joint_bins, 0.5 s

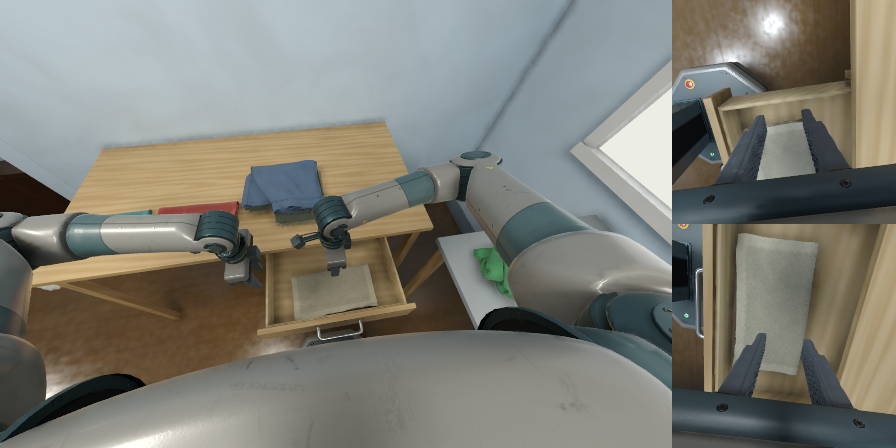R joints 65 23 -97 126 -119 91 13, 387 -43 877, 0 0 -100, 100 1 0, 46. L joints 67 45 -101 134 60 -82 3, 385 187 877, 0 0 -100, 100 1 0, 46. Torso joints 813. Base. Head -9 57. Camera 124 -10 1524, 53 -8 -84, -15 -99 0

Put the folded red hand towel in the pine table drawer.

128 129 128 128 128 128 128 92 128 127 128 128 128 128 129 92 128 128 239 128 128 128
